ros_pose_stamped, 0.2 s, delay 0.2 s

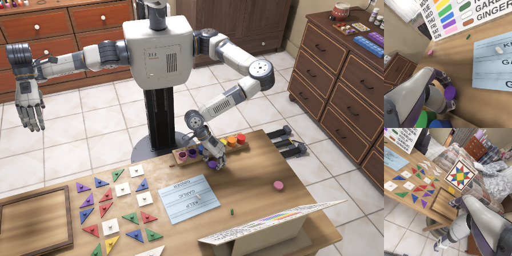R 354 -493 278, 0 0 -100, 100 0 0, 96, tips 15 -12 123, 21 106 124, 4 106 125, -13 107 122, -28 104 102. L 529 115 15, 1 0 -100, -71 -70 -1, 33, tips 15 -20 124, 24 -68 125, 6 -69 125, -10 -40 66, -21 -39 59. Base. Camera 1266 -197 1025, -68 20 -71, 27 96 1
right_pose: {position: {x: 0.3543, y: -0.4934, z: 0.2777}, orientation: {x: -0.707, y: -0.707, z: 0.000, w: 0.000}}
right_gripper: {position: 0.0960}
right_thumb: {thumb_x: 0.0149, thumb_y: -0.0120, thumb_z: 0.1231}
right_index: {index_x: 0.0211, index_y: 0.1056, index_z: 0.1242}
right_middle: {middle_x: 0.0039, middle_y: 0.1063, middle_z: 0.1253}
right_ring: {ring_x: -0.0126, ring_y: 0.1067, ring_z: 0.1216}
right_little: {little_x: -0.0282, little_y: 0.1044, little_z: 0.1022}
left_pose: {position: {x: 0.5295, y: 0.1148, z: 0.0150}, orientation: {x: -0.923, y: 0.385, z: -0.003, w: 0.002}}
left_gripper: {position: 0.0330}
left_thumb: {thumb_x: 0.0148, thumb_y: -0.0203, thumb_z: 0.1242}
left_index: {index_x: 0.0240, index_y: -0.0681, index_z: 0.1254}
left_middle: {middle_x: 0.0061, middle_y: -0.0686, middle_z: 0.1250}
left_ring: {ring_x: -0.0098, ring_y: -0.0399, ring_z: 0.0659}
left_little: {little_x: -0.0211, little_y: -0.0386, little_z: 0.0592}
base: {forward: 0.0000, left: 0.0000, turn_left: 0.000}

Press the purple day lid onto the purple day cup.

right_pose: {position: {x: 0.3543, y: -0.4933, z: 0.2777}, orientation: {x: -0.707, y: -0.707, z: 0.000, w: 0.000}}
left_pose: {position: {x: 0.5295, y: 0.1148, z: 0.0210}, orientation: {x: -0.919, y: 0.393, z: -0.003, w: 0.002}}
left_gripper: {position: 0.0150}
left_thumb: {thumb_x: 0.0170, thumb_y: -0.0465, thumb_z: 0.1178}
left_index: {index_x: 0.0217, index_y: -0.0557, index_z: 0.1221}
left_middle: {middle_x: 0.0061, middle_y: -0.0574, middle_z: 0.1207}
left_ring: {ring_x: -0.0098, ring_y: -0.0404, ring_z: 0.0610}
left_little: {little_x: -0.0201, little_y: -0.0392, little_z: 0.0545}
base: {forward: 0.0000, left: -0.0002, turn_left: 0.000}
